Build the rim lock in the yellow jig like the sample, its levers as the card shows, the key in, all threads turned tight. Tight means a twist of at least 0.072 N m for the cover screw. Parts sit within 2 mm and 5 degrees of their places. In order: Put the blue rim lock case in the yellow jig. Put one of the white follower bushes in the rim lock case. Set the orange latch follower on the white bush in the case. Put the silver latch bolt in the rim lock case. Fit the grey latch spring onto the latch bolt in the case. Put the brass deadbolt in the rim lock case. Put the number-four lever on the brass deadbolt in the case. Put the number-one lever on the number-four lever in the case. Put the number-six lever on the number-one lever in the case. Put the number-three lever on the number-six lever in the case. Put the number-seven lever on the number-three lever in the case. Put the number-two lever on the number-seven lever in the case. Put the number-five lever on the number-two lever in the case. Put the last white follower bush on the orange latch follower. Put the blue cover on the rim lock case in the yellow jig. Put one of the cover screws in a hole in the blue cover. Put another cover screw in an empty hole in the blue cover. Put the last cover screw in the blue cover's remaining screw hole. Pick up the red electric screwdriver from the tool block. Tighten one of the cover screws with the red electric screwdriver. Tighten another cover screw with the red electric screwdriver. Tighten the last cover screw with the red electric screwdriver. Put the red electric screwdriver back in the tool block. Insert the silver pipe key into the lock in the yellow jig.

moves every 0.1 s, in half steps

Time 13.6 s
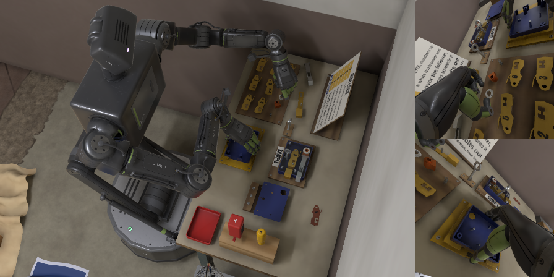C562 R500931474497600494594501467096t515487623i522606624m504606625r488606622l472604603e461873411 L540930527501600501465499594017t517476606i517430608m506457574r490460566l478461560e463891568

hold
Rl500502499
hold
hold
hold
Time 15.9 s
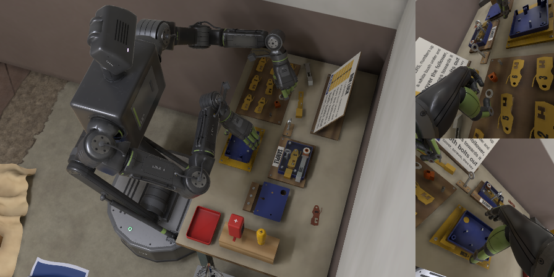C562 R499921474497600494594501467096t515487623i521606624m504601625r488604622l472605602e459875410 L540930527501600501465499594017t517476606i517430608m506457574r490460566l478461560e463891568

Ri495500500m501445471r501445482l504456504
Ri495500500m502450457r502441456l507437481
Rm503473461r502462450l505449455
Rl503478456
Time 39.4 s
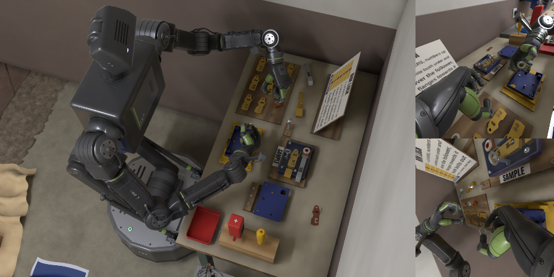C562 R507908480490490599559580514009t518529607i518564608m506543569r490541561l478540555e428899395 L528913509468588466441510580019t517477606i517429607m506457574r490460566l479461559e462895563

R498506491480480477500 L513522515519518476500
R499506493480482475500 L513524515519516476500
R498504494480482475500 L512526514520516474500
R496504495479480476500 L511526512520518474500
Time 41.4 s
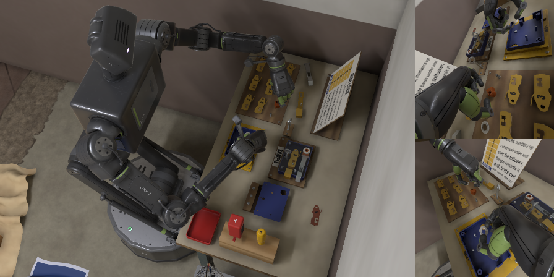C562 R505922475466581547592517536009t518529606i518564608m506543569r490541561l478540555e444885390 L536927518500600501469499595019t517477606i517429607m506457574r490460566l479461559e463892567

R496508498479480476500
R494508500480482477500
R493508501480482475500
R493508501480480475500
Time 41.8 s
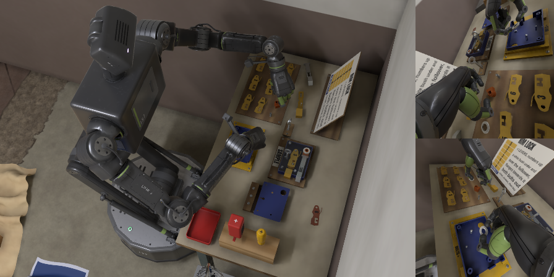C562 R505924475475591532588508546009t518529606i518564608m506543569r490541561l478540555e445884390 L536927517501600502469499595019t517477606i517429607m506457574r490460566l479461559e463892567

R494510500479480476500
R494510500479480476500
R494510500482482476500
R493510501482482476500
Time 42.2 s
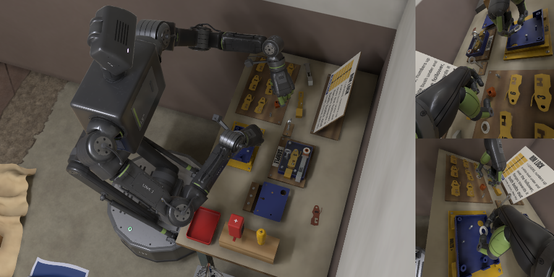C562 R504928474492599513580498560009t518529606i518564608m506543569r490541561l478540555e446883390 L536927518501600502469499595019t517477606i517429607m506457574r490460566l479461559e463892567

R493510501482482479500
R496506501486488483500
hold
hold
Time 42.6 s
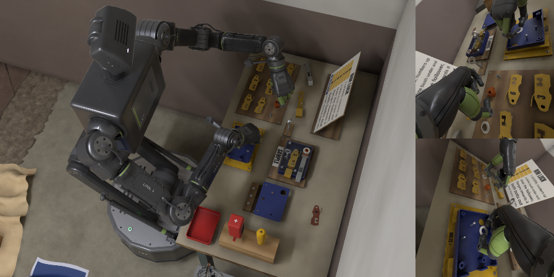C562 R504930474504600503574496567009t518529606i518564608m506543569r490541561l478540555e446883391 L536926518501600502469499595019t517477606i517429607m506457574r490460566l479461559e463892567

hold
R497512497502500499500
R497524497
R499524498500500497500
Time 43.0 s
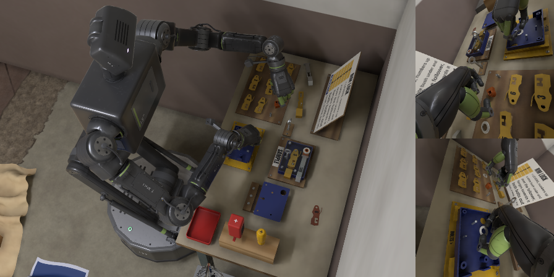C562 R504932474504600503574495567009t518529606i518564608m506543569r490541561l478540555e445884391 L536927517501600502469499595019t517477606i517429607m506457574r490460566l479461559e463892567

R500516500
R499510498
R499508498
hold
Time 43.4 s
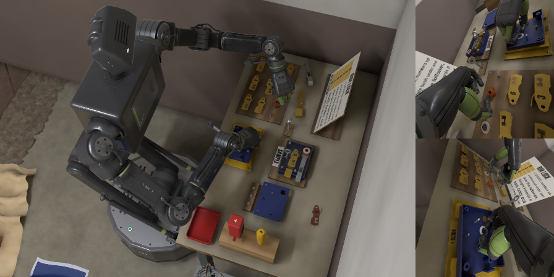C562 R505935474505600503574494567009t518529606i518564608m506543569r490541561l478540555e444886391 L536926518501600502469499595019t517477606i517429607m506457574r490460566l479461559e463892567

hold
Rt499500500
Ri500499500
Rt500499500i500501500
R496502498t500496501i500504500
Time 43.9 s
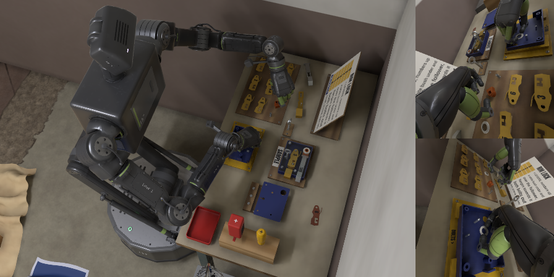C562 R505935474505600503574494567009t517529606i518564608m506543569r490541561l478540555e444886391 L536927518501600502469499595019t517477606i517429607m506457574r490460566l479461559e463892567

Rt500495500i499505500
Rt500495501
Rt500497500
Rt500498500i500501500
R499496498t500498500
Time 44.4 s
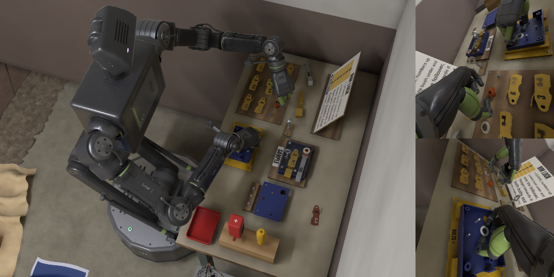C562 R504936474505600503574494567017t517524606i517569608m506543569r490541561l478540555e444886391 L536926518501600502469499595019t517477606i517429607m506457574r490460566l479461559e463892567

R499486498
R499472498t500500501
R499460498t500501500m500500502r500500502l500500502
R497454500m500500504
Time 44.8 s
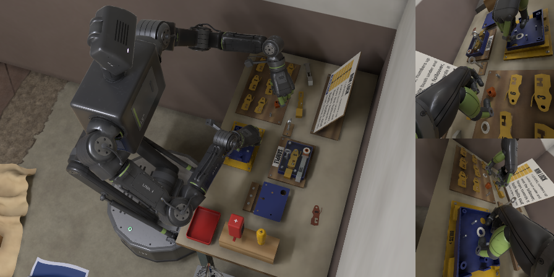C562 R504931474505600503574494567017t517524607i517569608m506543569r490541562l478540556e445884390 L536927517501600502469499595019t517477606i517429607m506457574r490460566l479461559e463892567

R497458500m500500504
R500466500m500500503r500500502l500500502e512482495
R500480500m500500502e509486498
R497492500r500500502
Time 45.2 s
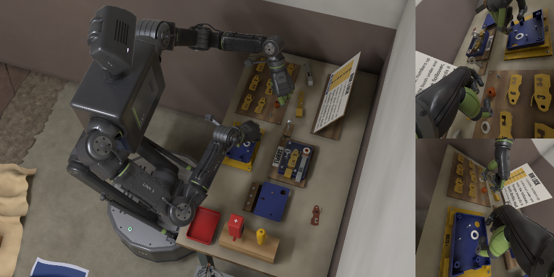C562 R505924474505600503574494567017t517524606i517569608m506543573r490541564l478540558e447881389 L536926518501600502469499595019t517477606i517429607m506457574r490460566l479461559e463892567

Rl501499501
Rr500499501
Ri500501500
R499498498t513507503i500508503m500501506r500500502
Rt536524501i500534508m498510531r500498514l500499504
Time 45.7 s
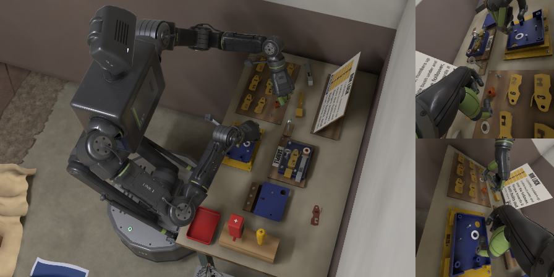C562 R504924474505600503574494567017t520525607i517571609m506543575r490540566l479539559e447881389 L536927517501600502469499595019t517477606i517429607m506457574r490460566l479461559e463892567

Rt547544490i502559499m497552551r496523547l496507529
Rt537557475i506560487m498596531r492574548l487540544
Rt507558466i508537484m500595500r491605514l479577525
Rt491541473i508515489r496583486l484575498
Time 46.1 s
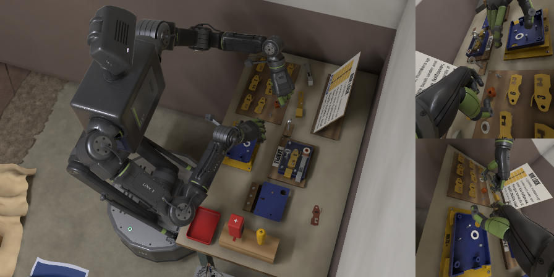C562 R504924474505600503574494567036t570582588i522637603m503629621r483605620l464574605e447881389 L536927517501600502469499595019t517477606i517429607m506457574r490460566l479461559e463892567

Rt489521484r500530486l494542486
Rt495504498i499491509m500501499r501503497l499510492
Rt497486510i491462525m499458518r501474515l500493505
Rt489470515i490429527m500412503r504432511l507461514
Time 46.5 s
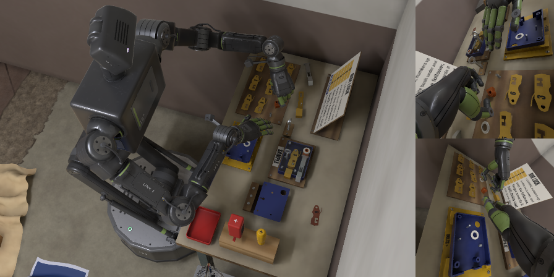C562 R504924474505600503574494567019t558600577i522629611m504639614r483633608l459615592e447881389 L536926517501600502469499595019t517477606i517429607m506457574r490460566l479461559e463892567

Rt477458510i495421514m502405468r507408478l516429494
Rt469456497i499447502m503439450r506429453l516432466
Rt475469495i501476497r504469453l506460460
Rt486484494l504490474
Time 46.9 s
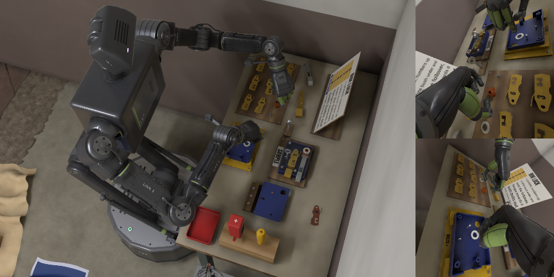C562 R504924474505600503574494567000t528551584i516554626m506544578r490540575l474538570e447881389 L536926517501600502469499595019t517477606i517429607m506457574r490460566l479461559e463892567

Rt493493498m500500496r500500492l504500493
R496498498500498500500t498498498i500497499r500500497l502501495
R489504491498486501500t498498499i501495499
R483510483495472504500
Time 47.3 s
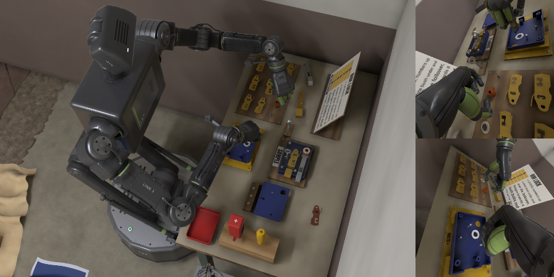C562 R504925473504600503571495571000t522545581i517550625m506544574r490540567l478539561e447880388 L536927518501600502469499595019t517477606i517429607m506457574r490460566l479461559e463892567

R483514480495468504500l500500499
R486516481495472504500
R488522489497482503500
R496524498
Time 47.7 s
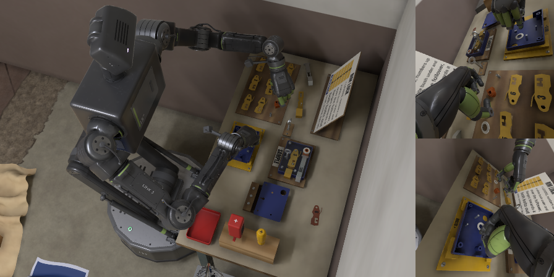C562 R501929470502600500555499583000t521544580i518547624m506544574r490540566l478539560e448877385 L536926517501600502469499595019t517477606i517429607m506457574r490460566l479461559e463892567

R502516506
R508504509
R509498511
R511496512
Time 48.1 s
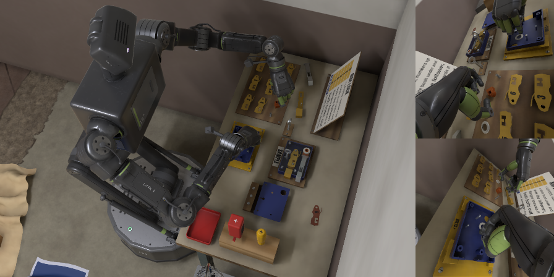C562 R502931472501600500555499583000t521544580i518547624m506544574r490540566l478539560e449878388 L536927518501600502469499595019t517477606i517429607m506457574r490460566l479461559e463892567

R511498512500500500500
R509498513
R509498511
R509496511
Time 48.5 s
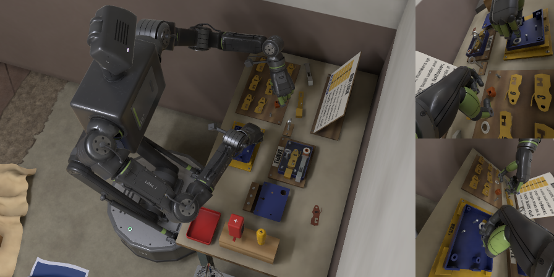C562 R505931475501600500555500583000t521544580i518547624m506544574r490540566l478539560e451878391 L536927518501600502469499595019t517477606i517429607m506457574r490460566l479461559e463892567

R509496511
R508498509
R507498508
R504496507
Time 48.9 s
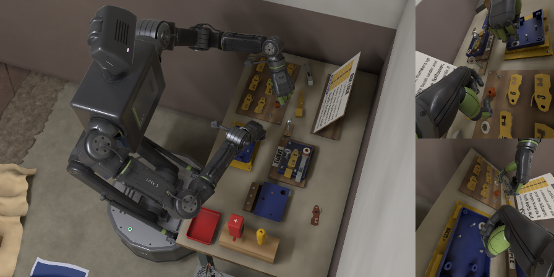C562 R507931477501600500555500584000t521544580i518547624m506544574r490540566l478539560e452878394 L536927518501600502469499595019t517477606i517429607m506457574r490460566l479461559e463892567

hold
R499494498
R492482491
R485470486
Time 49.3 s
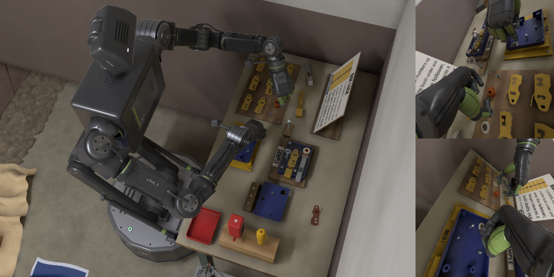C562 R507930477501600500555499583000t521544580i518547624m506544574r490540566l478539560e453877393 L536927518501600502469499595019t517477606i517429607m506457574r490460566l479461559e463892567

R484466485
R488468489e504482483
R492480494
hold
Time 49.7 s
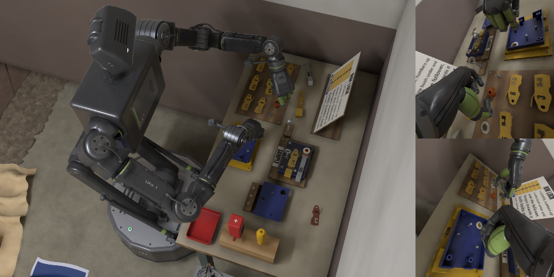C562 R505924475501600500555499583000t521544580i518547624m506544574r490540566l478539560e453874389 L536926517501600502469499595019t517477606i517429607m506457574r490460566l479461559e463892567

hold
hold
R497500503500514500500
R497502505500530500500
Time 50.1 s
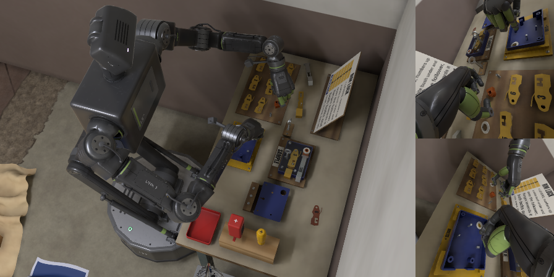C562 R505924475501600500561500579000t521544580i518547624m506544574r490540566l478539560e452875390 L536927517501600502469499595019t517477606i517429607m506457574r490460566l479461559e463892567

R497502508502536499500
R497500508502538499500
R497502508500538500500
R497502508500538500500
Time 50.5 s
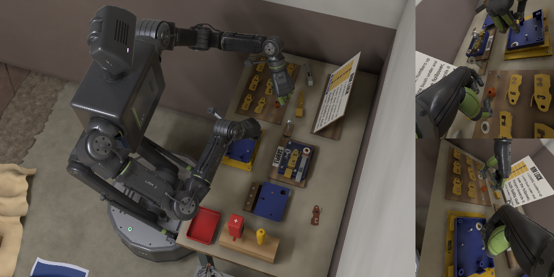C562 R505925477501600500581499558000t521544580i518547624m506544574r490540566l478539560e450880394 L536926518501600502469499595019t517477606i517429607m506457574r490460566l479461559e463892567

R497502508500538500500
R497504508500538500500
R497502508500536500500
R495502507500536500500
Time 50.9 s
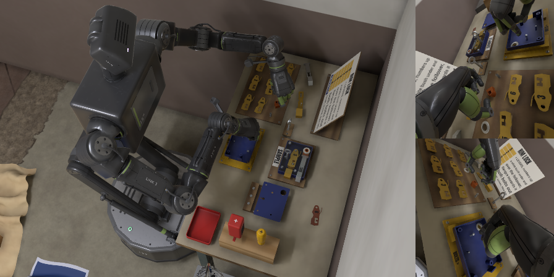C562 R505926479500600500594500533000t521544580i518547624m506544574r490540566l478539560e449885400 L536927518501600502469499595019t517477606i517429607m506457574r490460566l479461559e463892567

R495502507499538498500
R497504508499538498500e502512538
R497510508500534500500e503510537
R497514505500528500500e504504529
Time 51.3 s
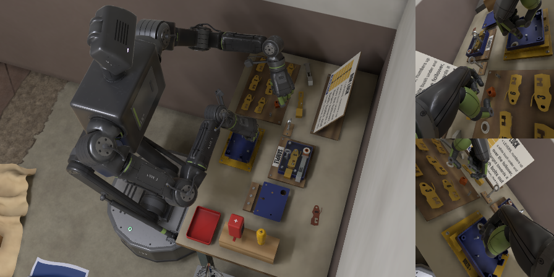C562 R504928481500600500600500507000t521544580i518547624m506544574r490540566l478539560e448889408 L536927518501600502469499595019t517477606i517429607m506457574r490460566l479461559e463892567

R497518503500518500500e506496516
R502520499e508492503
R504512499e511488498
R506502498e514486498
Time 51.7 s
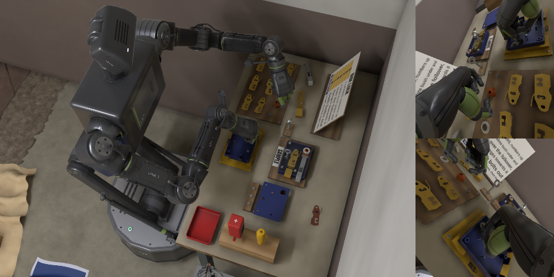C562 R505932481500600500600500501000t521544580i518547624m506544574r490540566l478539560e450887410 L536927517501600502469499595019t517477606i517429607m506457574r490460566l479461559e463892566

R506496498e514484498
R499496498e511486498
R490484501
R480472502
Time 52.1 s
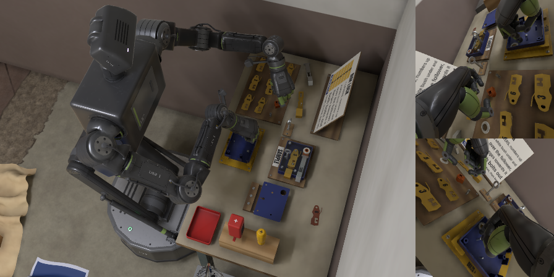C562 R505931481500600500600500501000t521544580i518547624m506544574r490540566l478539560e452885409 L536926518501600502469499595019t517477606i517429607m506457574r490460566l479461559e463892567

R479464503
R483466502
R490478501
hold
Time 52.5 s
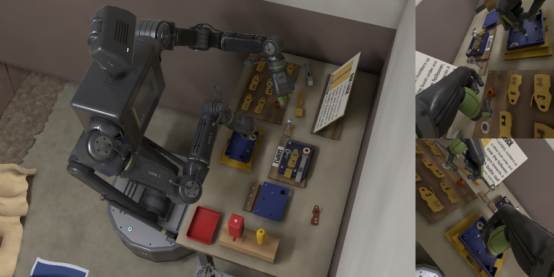C562 R502924482500600500600500501000t521544580i518547624m506544574r490540566l478539560e452884408 L536927518501600502469499595019t517477606i517429607m506457574r490460566l479461559e463892567

hold
hold
R494480487 Lt500498500i500502500
R486462469500498500500 Lt500492498i501508498m500500498r500500498l500500499
R478456445e497484444 Lt500497499i500503499m500500501r499500500l501500500
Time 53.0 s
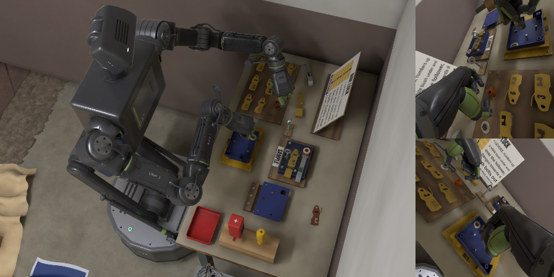C562 R501920479500600500600500502000t521544580i518547624m506544574r490540566l478539560e452883405 L536927518501600502469499595016t517475606i517432607m506457574r490460566l479461559e463892567

R470460423500496500500e487482424 Lt501491497i502508497m500500498r500500498l500499499
R466466410500494500500e472484413 Lt500502500i500501500m500500501r500500501l500500501
R464474404e461484409 Lt501496499i501506499m500500498r500500499l500500499
R463482403498496501500 L497498500t500503502i499496502m500500502r500500501l500500501
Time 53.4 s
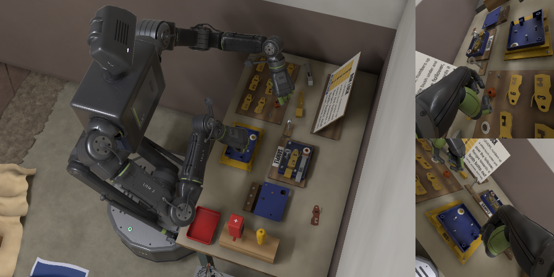C562 R494913460501600500600499505000t521544580i518547624m506544574r490540566l478539560e447879386 L536926517501600502469499595009t517471605i518437606m506457573r490460565l478461559e463892566

R462492405498494501500 Lr500500501
R467502414
R471510424501496502500
R477512443
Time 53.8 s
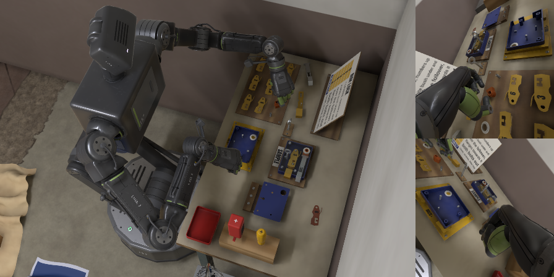C562 R487913441500600500600500509000t521544580i518547624m506544574r490540566l478539560e433876368 L536927517501600502469499595012t517472606i518433607m506457574r490460566l478461559e463892567

R484510461
R491506481
hold
R497498500
